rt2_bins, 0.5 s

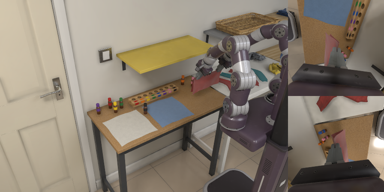R 450 -112 212, 47 1 -88, -88 0 -47, 2. L 453 70 212, 45 0 -89, 89 -1 45, 2. Base. Camera -598 1159 1027, 71 -45 -54, -55 -84 -2

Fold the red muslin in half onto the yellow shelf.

0 128 128 172 128 128 128 255 128 128 172 128 128 128 245 128 128 128
